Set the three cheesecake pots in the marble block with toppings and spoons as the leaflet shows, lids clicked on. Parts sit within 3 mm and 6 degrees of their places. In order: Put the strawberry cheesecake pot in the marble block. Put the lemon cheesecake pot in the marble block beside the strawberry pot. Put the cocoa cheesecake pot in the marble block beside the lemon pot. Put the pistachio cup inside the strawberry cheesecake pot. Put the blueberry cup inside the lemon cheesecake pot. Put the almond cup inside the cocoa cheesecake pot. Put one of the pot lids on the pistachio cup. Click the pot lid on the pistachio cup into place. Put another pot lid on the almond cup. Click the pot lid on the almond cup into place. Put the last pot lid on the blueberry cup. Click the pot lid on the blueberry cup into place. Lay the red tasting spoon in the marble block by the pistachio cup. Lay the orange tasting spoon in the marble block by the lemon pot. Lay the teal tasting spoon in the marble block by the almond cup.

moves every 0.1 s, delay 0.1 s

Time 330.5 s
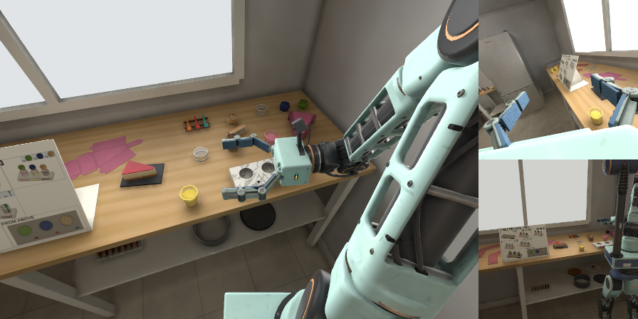C548 R487596329400508495495506600138e548512294

hold
B501498501
B503494505
B507489510
B511484516
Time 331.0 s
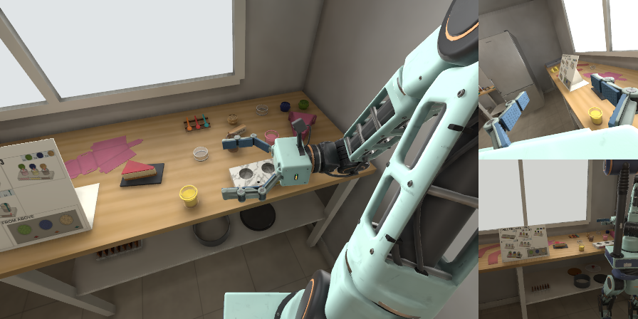C548 R487596329400508495495506600138e548512293

B514478520
B517474524
B519470527
B521467530
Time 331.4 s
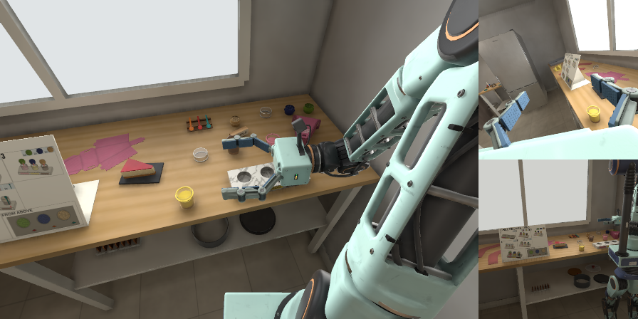C548 R487596329400508495495506600138e547512292

B522466531
B524465533
B524465533
B523465533
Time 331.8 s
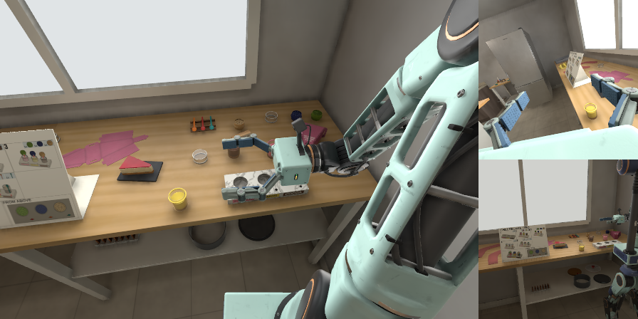C548 R487596329400508495495506600138e547512292

B521467531
B520469528
B518473525
B515477522
